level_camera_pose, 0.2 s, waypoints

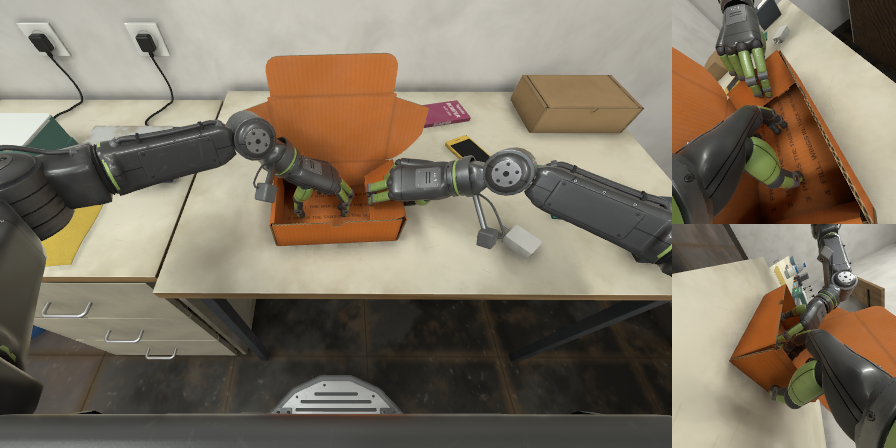R 108 469 387, -26 87 43, -96 -26 -5, 48, tips 15 17 124, 23 82 125, 6 77 125, -10 40 62, -21 39 57. L -28 501 386, 1 100 0, -99 1 -13, 72, tips 15 -2 124, 24 -91 125, 6 -87 124, -10 -41 64, -21 -39 58. Base. Head 0 55. Camera 517, 0 82 57, 100 0 0
R527617347474587543404474495048t500500500i500500500m500500500r500500500l500500500 L493625346501600500401501487072t500500500i500500500m500500500r500500500l500500500 B500500500 E500500

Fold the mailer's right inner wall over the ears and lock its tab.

R527619347474586543404473495045t500502500i501499500m500498500r500500502l500500502 L492630346499600499401499487068t499497501i500503500m500498501 E499499
